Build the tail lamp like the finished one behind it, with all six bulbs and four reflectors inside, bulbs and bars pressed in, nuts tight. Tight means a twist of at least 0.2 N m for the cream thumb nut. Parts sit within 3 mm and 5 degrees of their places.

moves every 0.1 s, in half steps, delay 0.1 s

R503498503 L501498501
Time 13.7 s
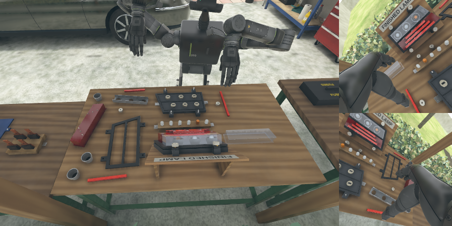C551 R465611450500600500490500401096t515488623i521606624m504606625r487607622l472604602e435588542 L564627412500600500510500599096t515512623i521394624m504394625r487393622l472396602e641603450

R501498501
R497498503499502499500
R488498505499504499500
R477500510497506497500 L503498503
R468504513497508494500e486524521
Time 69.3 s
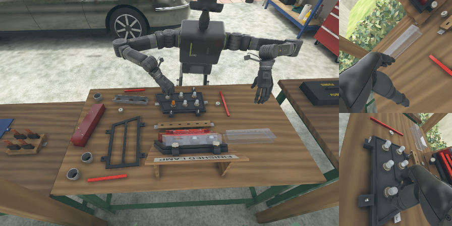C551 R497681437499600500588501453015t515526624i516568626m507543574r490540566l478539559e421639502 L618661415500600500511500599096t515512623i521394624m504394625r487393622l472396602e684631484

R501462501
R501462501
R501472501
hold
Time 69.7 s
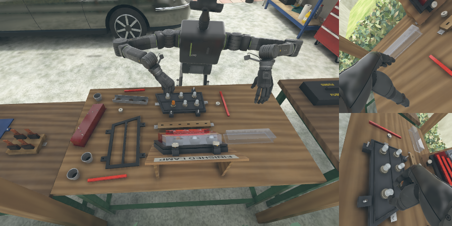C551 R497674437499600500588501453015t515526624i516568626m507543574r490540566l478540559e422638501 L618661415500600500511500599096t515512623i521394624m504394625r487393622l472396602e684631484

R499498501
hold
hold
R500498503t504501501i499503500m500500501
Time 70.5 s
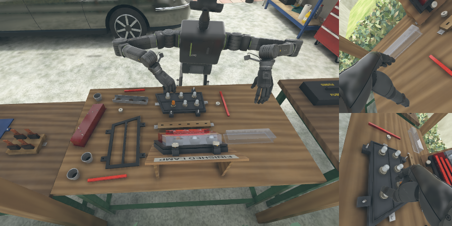C551 R497674437499600500588501453022t561555612i516613619m504570620r488548602l479540578e422638501 L618661415500600500511500599096t515512623i521394624m504394625r487393622l472396602e684631484

Rt496548463m501578487r494595497l481577513
Rt487528477i507510491r498559477l487562486
Rt491510492i502500501m501507494l496526484
Rt497494505i495477517m499480511r501496503l500507494
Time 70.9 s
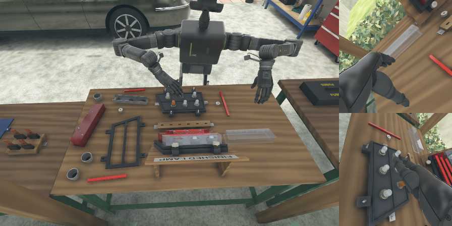C551 R497674437499600500588501453026t559602575i526639602m504647608r482644599l460619589e422638501 L618661415500600500511500599096t515512623i521394624m504394625r487393622l472396602e684631484

Rt494478513i491444527m499433515r503454522l502485510
Rt483464513i492421520m501404483r506410504l510442512
Rt471456502i497435507m503421458r506410465l517422484
Rt472463494i500462498m503462456r505444446l515439463
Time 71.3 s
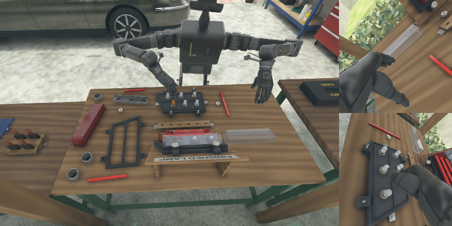C551 R497674437499600500588501453000t542569588i516565628m505552600r488557606l467563600e422638501 L618661415500600500511500599096t515512623i521394624m504394625r487393622l472396602e684631484

Rt481478494i501488498
Rt490489496i500497499m500498493
Rt495496498i500497499m500500495l501499494
R497498503496500484500t497498499i500496499l500500495
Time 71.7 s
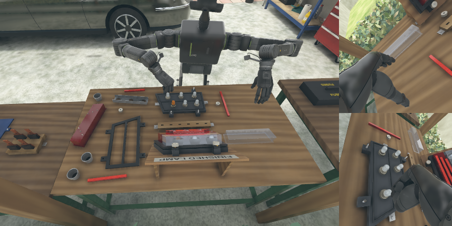C551 R497674437499600500588501453000t523545582i517550625m506543577r490541567l478538564e422638501 L618661415500600500511500599096t515512623i521394624m504394625r487393622l472396602e684631484

R490498504491500454500t499499499i500498499
R486498502490500447500t499499499i500499500
R487498501492502467500
hold
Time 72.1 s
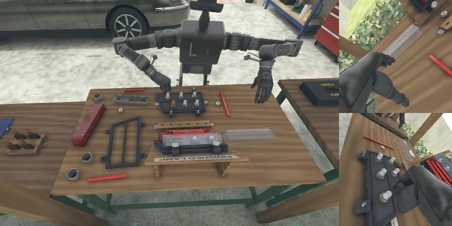C551 R496674437525597494585475454000t521544581i517548625m506544574r490541566l478538560e418641511 L618661415500600500511500599096t515512623i521394624m504394625r487393622l472396602e684631484

hold
hold
hold
hold
R500506503501498499500
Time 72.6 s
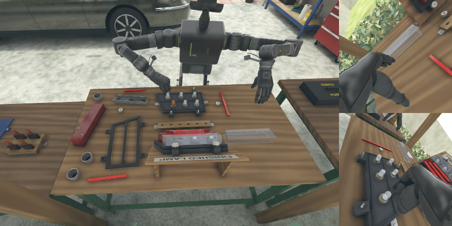C551 R496674436526596494585474454000t521544581i517548625m506544574r490541566l478538560e418641512 L618661415500600500511500599096t515512623i521394624m504394625r487393622l472396602e684631484

R501514504
R501526504
R500532503
R500534503i500499500e498500504
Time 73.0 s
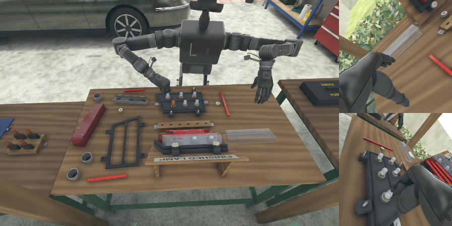C551 R496677437527596494585473454000t521544581i517548625m506544574r490541566l478538560e418642512 L618661415500600500511500599096t515512623i521394624m504394625r487393622l472396602e684631484

R499540501
R497540503
R497534503
R497506503
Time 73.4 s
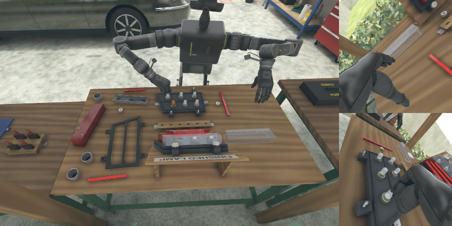C551 R497678437528596492584472455000t521544581i517548624m506544574r490541566l478538560e418642512 L619661416500600500511500599096t515512623i521394624m504394625r487393622l472396602e684631484

R500478497
R514470468
R530472438
R542490424
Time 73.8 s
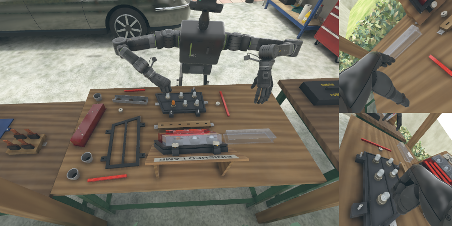C551 R499674431527596495585474454000t521544581i517547624m506544574r490541566l478538560e420642505 L618661415500600500511500599096t515512623i521394624m504394625r487393622l472396602e684632484

R540502428
R526508452e521500451
R512512475
R503520494
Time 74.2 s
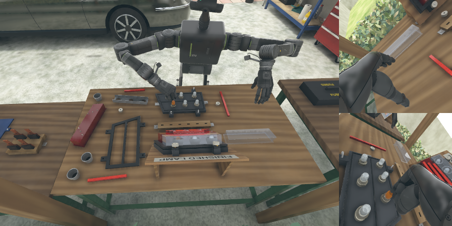C551 R505675420527596495585474454000t521544581i517547624m506544574r490541566l478538560e425642493 L618661415500600500511500599096t515512623i521394624m504394625r487393622l472396602e684632484

R501532501
R500534503
R497540503i500501500
R496540504
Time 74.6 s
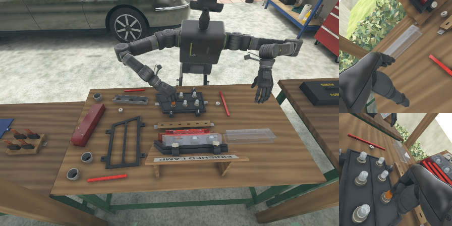C551 R505677419528596493585472455000t521544581i517547624m506544574r490541566l478538560e425644493 L618661416500600500511500599096t515512623i521394624m504394625r487393622l472396602e684631484

R496534504i500502501
R496506504
R501478504
R534470504
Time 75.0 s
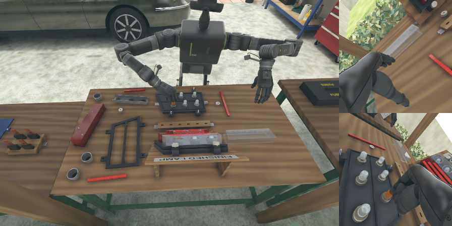C551 R505677419527596495585474454000t521544581i517548625m506544574r490541566l478538560e425643493 L618662415500600500511500599096t515512623i521394624m504394625r487393622l472396602e684632484

R568474506e519480464
R586490508
R577500508i499500500
R554508505
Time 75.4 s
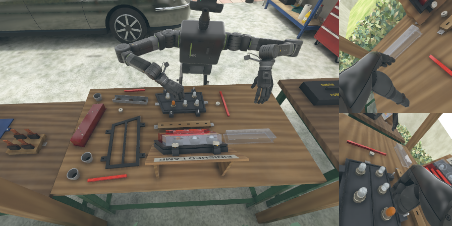C551 R519674420526596495585474454000t521544581i517548625m506544574r490541566l478538560e429641485 L618661415500600500511500599096t515512623i521394624m504394625r487393622l472396602e684631484

R525512504
R507522502
R500532503
R500534503
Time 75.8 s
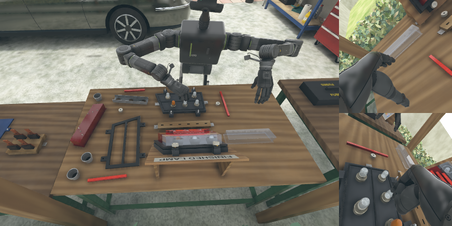C551 R523677420527596494585473454000t521544581i517548624m506544574r490541566l478538560e430642483 L618661415500600500511500599096t515512623i521394624m504394625r487393622l472396602e684631484

R498538504
R497540503
R496534504
R496506504i500501500
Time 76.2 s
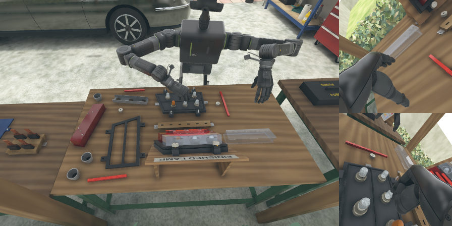C551 R523678420528596492584472455000t521544581i517548624m506544574r490541566l478538560e430643484 L618661416500600500511500599096t515512623i521394624m504394625r487393622l472396602e684631484

R497478503e500482497
R499474501
R500478503
Ri500502501
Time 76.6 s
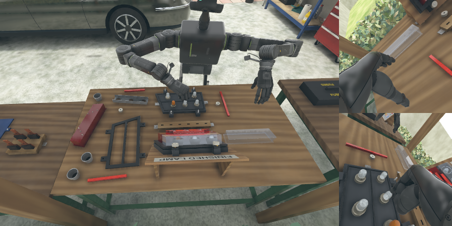C551 R523675420527596495585474454000t521544581i518546624m506544574r490541566l478538560e430641483 L618661415500600500511500599096t515512623i521394624m504394625r487393622l472396602e684632484

hold
hold
R531496501
R565492503499502501500
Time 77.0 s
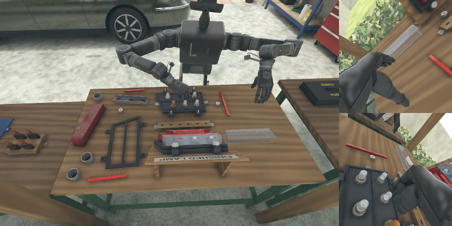C551 R524674420527596495585474454000t521544581i518547624m506544574r490541566l478538560e431640482 L618661415500600500511500599096t515512623i521394624m504394625r487393622l472396602e684632484

R585496504
R576500504e539486454
R552508504e530494467
R525512504499500499500e515500484
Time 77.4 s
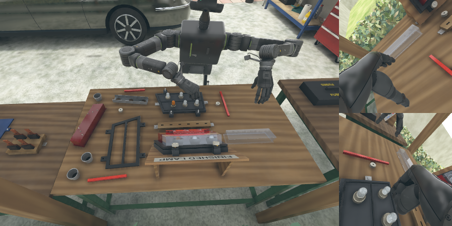C551 R539674420526596494585475454000t521544581i518548625m506544574r490541566l478538560e439638473 L618661415500600500511500599096t515512623i521394624m504394625r487393622l472396602e684631484

R507524505
R500532503
R499532501
R496538501i499500500
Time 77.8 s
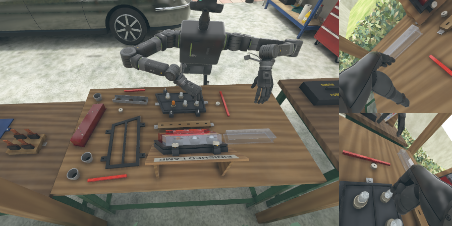C551 R541677421527596492584472454000t521544581i518548625m506544574r490541566l478538560e439640472 L618661415500600500511500599096t515512623i521394624m504394625r487393622l472396602e684632484

R496540501
R494534503
R494504503
R494476508
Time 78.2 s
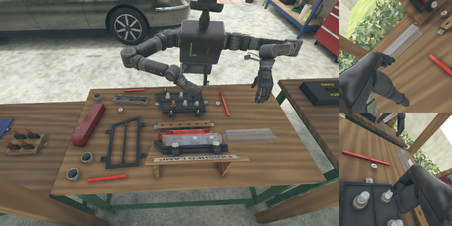C551 R541677421527596493584472454000t521544581i517549625m506544574r490541566l478538560e439640473 L618661415500600500511500599096t515512623i521394624m504394625r487393622l472396602e684632484

R493470534e488476514
R490474566e472478531
R489490586e467486538
R489500580
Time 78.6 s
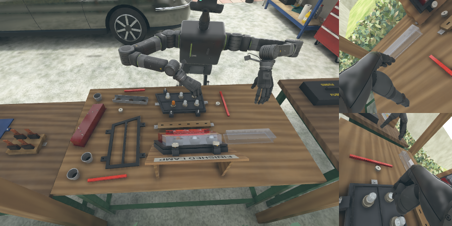C551 R539674431526596493585474454000t521544581i517548625m506544574r490541566l478538560e435636477 L618661415500600500511500599096t515512623i521394624m504394625r487393622l472396602e684632484

R493508552
R496516528
R498524510
R498532504
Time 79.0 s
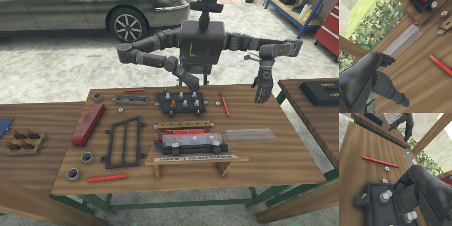C551 R539677438526596493585474454000t521544581i517548625m506544574r490541566l478538560e432638481 L618661415500600500511500599096t515512623i521394624m504394625r487393622l472396602e684632484

R500534503
R498538504
R496540504
R494532503
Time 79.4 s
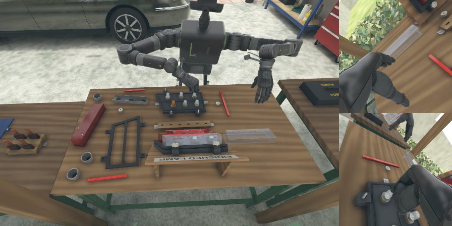C551 R539678438528596491584471454000t521544581i517548625m506544574r490541566l478538560e432639481 L618661416500600500511500599096t515512623i521394624m504394625r487393622l472396602e684632484

R497506503
R490478501i500499500
R459470499
R419474498e457490566
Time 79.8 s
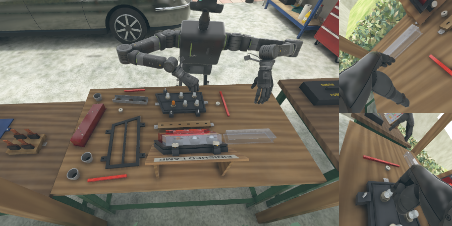C551 R536675438526596494585474454000t521544581i517547624m506544574r490541566l478538560e431638483 L618662415500600500511500599096t515512623i521394624m504394625r487393622l472396602e684632484

R401490501e452500581
R405500500e461506576
R436508498
R468514497
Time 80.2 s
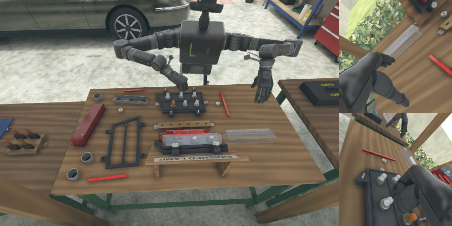C551 R518674438527596493585473454000t521544581i517547624m506544574r490541566l478538560e423638497 L618661415500600500511500599096t515512623i521394624m504394625r487393622l472396602e684632484

R492524500
R497532500
R499534501
R497538503
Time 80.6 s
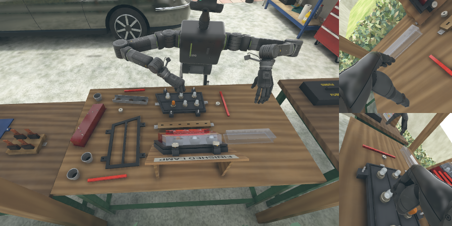C551 R518677437527596492584472454000t521544581i517547624m506544574r490541566l478538560e422640498 L618661415500600500511500599096t515512623i521394624m504394625r487393622l472396602e684632484

R497540503i500501500
R496534504
R497506503i500502501
R498478504
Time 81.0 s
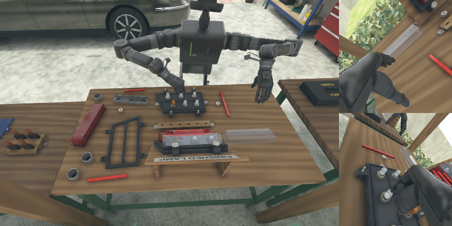C551 R517677437527596492584472454000t521544581i517548624m506544574r490541566l478538560e422640499 L618661415500600500511500599096t515512623i521394624m504394625r487393622l472396602e684632484

R500474503i500502501
R500478503i500501500
Ri500499500
R500496503
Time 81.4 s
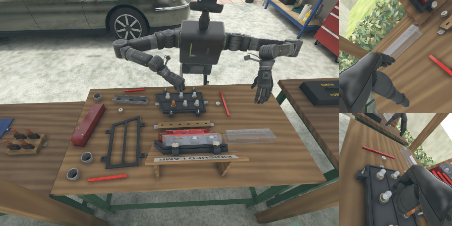C551 R517674437526596494585474454000t521544581i517549625m506544574r490541566l478538560e422639498 L618661415500600500511500599096t515512623i521394624m504394625r487393622l472396602e684632484

hold
Rt500501502i499503501m500500501
Rt499499518i499517504m499500512
Rt497481538i501532504m498513534
Rt495458540i502546500m499544547
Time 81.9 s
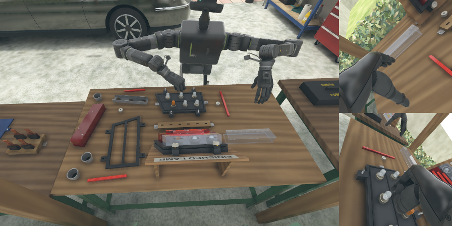C551 R517674437526596494585474454000t520542599i516563628m505544588r490541566l478538560e422639498 L618661415500600500511500599096t515512623i521394624m504394625r487393622l472396602e684632484

Rt496447525i505537498m501558538l501501500
Rt497462507i506529495m502548517
Rt499481499i505516496m502526502
Rt499493498
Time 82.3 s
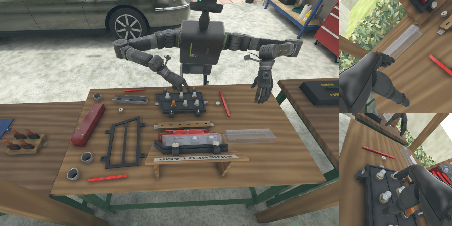C551 R517674437526596494585474454095t515491624i523600626m506602626r490541566l479539560e422639498 L618661415500600500511500599096t515512623i521394624m504394625r487393622l472396602e684632484

hold
hold
R483486502501504501500t500505501i500499500m500499500
R462476502501508504500t500512502i500493501m500493500
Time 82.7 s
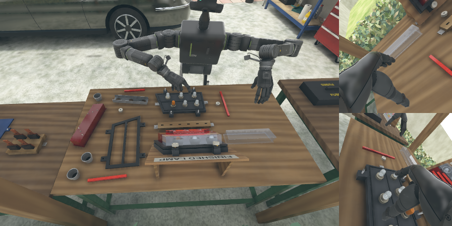C551 R516674437526596494585474453096t515489623i523603625m507606625r490541566l479539560e422639499 L618661415500600500511500599096t515512623i521394624m504394625r487393622l472396602e684632484

R432470502501512507500t500516501i500489500m500488500
R409474504501514507500t500513500m500488500
R387480503501514507500t500510500m500488500e479490578
R375484503504514507500t500504500i501495499m500488500
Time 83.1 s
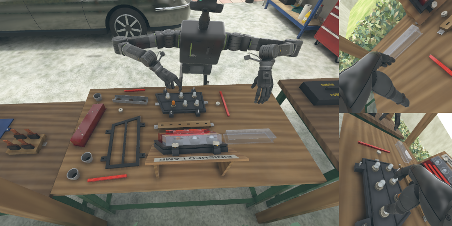C551 R499669438521597492581478446071t515506624i523592625m507592625r490541566l479539560e418637511 L618661415500600500511500599096t515512623i521394624m504394625r487393622l472396602e684632484

R368488501504514507500t500505500m500495500
R371490501504514507500t500503500i500495500m500495500
R370492502504514507500i500495500
R370494502504514507500t500503500i500498500m500497500r500500499
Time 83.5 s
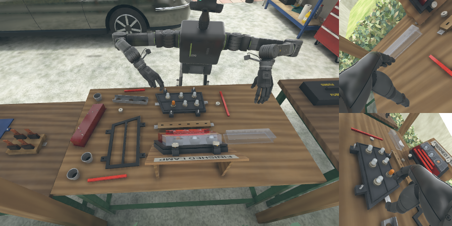C551 R473667438516598493576483437060t515510625i524586625m507584625r490541566l479539560e417637525 L618661415500600500511500599096t515512623i521394624m504394625r487393622l472396602e684632484

R370496502504512507500t500501500i500498500m500499500
R370498502501512507500t500503500i500498500m500498500
R371502501504512507500t500499500i500499500m500501500
R371504501504514507500m500501500
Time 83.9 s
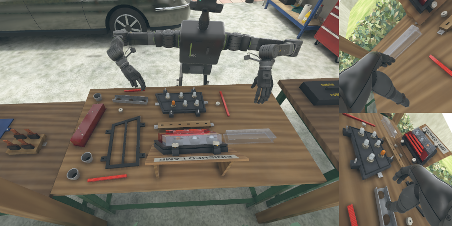C551 R446667439511599494571488431056t515512625i524583625m506582626r490540566l479539560e417638531 L618661415500600500511500599096t515512623i521394624m504394625r487393622l472396602e684632484

R371504501504514507500m500501500r500500501
R370506502504514507500
R371510501504512507500
R373512500504512507500
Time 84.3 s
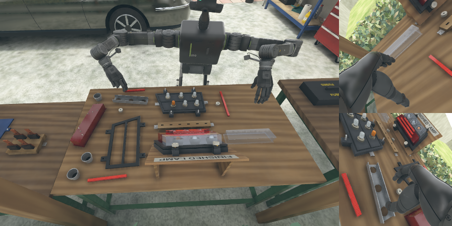C551 R420669439507600496565492424058t515511625i524583625m507583625r490540566l479539560e417638530 L618661415500600500511500599096t515512623i521394624m504394625r487393622l472396602e684632484

R373516500504514507500
R374522501504514507500e501496459
R382530502504514507500e502496452
R395536501504512507500e505496446
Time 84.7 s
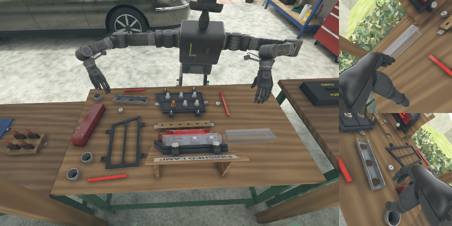C551 R395673440503600498557496418058t515511625i524583625m507583625r490540566l479539560e417637523 L618661415500600500511500599096t515512623i521394624m504394625r487393622l472396602e684631484

R422546501504510507500
R452544498503506506500
R477530499
hold
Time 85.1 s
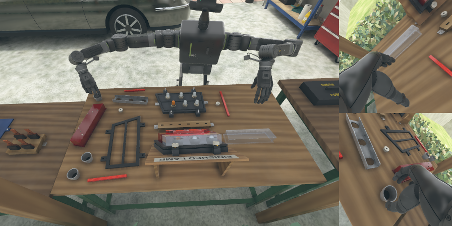C551 R383682440500600500554500416058t515511625i524583625m507583625r490540566l479539560e418638515 L618661415500600500511500599096t515512623i521394624m504394625r487393622l472396602e684632484

hold
hold
hold
hold
R506494500
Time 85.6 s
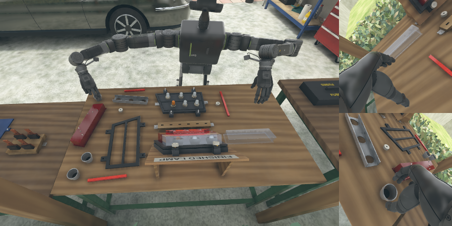C551 R383682440500600500554500416058t515511625i524583625m507583625r490540566l479539560e418638515 L618661415500600500511500599096t515512623i521394624m504394625r487393622l472396602e684632484

hold
hold
hold
R500510503
R500522503
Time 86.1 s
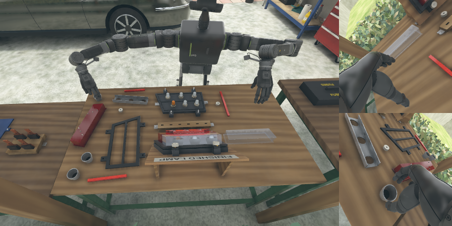C551 R383682439500600500554500416058t515511625i524583625m507583625r490540566l479539560e418638515 L618661415500600500511500599096t515512623i521394624m504394625r487393622l472396602e684632484

R501528504
R503522503
R501512501500502500500
R501502501
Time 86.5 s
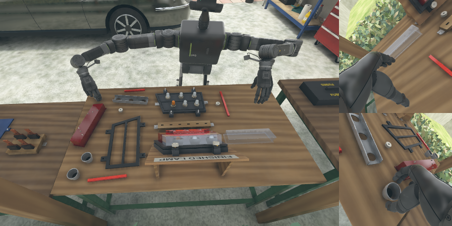C551 R383687440500600500554500416058t515511625i524583625m507583625r490540566l479539560e418640516 L618661415500600500511500599096t515512623i521394624m504394625r487393622l472396602e684632484

hold
hold
Rt500505500i500494500m500494500
Rt500511500i500489500m500489500
Rt500504500i500498500m500498500r500500499
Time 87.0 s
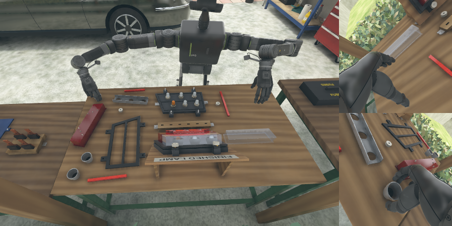C551 R383687440500600500553500415053t515513625i524580625m506581626r490540566l479539560e418640516 L618661415500600500511500599096t515512623i521394624m504394625r487393622l472396602e684632484

Rt501509499i500497500m500497499r500500498l500500498
Rt500501500i500498500m500498500r500500499l500499500
Rt500506499i499494499m500494499r500500499l500500499
Rt501511498i499492499m500492498r500500497l501500497
